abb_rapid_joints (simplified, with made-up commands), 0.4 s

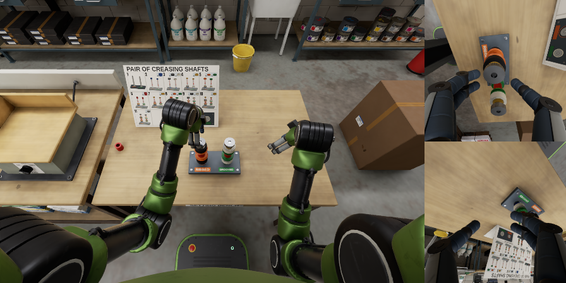R joints 7 -2 140 -12 -94 -136, 470 -252 250, 28 25 -93, -66 75 0, 52, tips 0 -35 145, 12 34 146, -12 34 146. L joints -20 10 123 -1 -93 -168, 502 49 232, -2 -12 -99, 98 -19 0, 53, tips 0 36 146, 12 -34 146, -12 -34 146. Torso joints 706. Base. Head 0 58. Camera 102 -1 857, 52 0 -85, 0 -100 0
T_ROB_R: MoveAbsJ [6.9,-2.4,139.8,-12.2,-94.1,-136.2], v10, fine, tool0;
T_ROB_R: g_MoveTo 52.3;
T_ROB_R: Set_thumb [0.0,-35.3,144.8];
T_ROB_R: Set_index [11.5,34.1,146.3];
T_ROB_R: Set_middle [-11.5,34.1,146.4];
T_ROB_L: MoveAbsJ [-20.2,10.4,123.1,-0.5,-93.0,-168.4], v10, fine, tool0;
T_ROB_L: g_MoveTo 52.8;
T_ROB_L: Set_thumb [0.0,36.0,145.7];
T_ROB_L: Set_index [11.5,-33.7,146.1];
T_ROB_L: Set_middle [-11.5,-34.1,146.2];
Set_torso [706.4];
Set_base [0.0,0.0,0.0];
Set_head [0.0,58.4];

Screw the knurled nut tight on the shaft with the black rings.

T_ROB_R: g_MoveTo 52.9;
T_ROB_R: Set_thumb [0.0,-35.5,144.8];
T_ROB_R: Set_index [11.5,34.3,146.3];
T_ROB_R: Set_middle [-11.5,33.8,146.4];
T_ROB_L: MoveAbsJ [-18.9,9.9,124.2,-0.3,-93.5,-167.6], v20, fine, tool0;
T_ROB_L: g_MoveTo 52.9;
T_ROB_L: Set_thumb [0.0,36.0,145.8];
T_ROB_L: Set_index [11.5,-34.0,146.1];
T_ROB_L: Set_middle [-11.5,-34.4,146.3];
Set_base [0.1,-0.2,0.0];
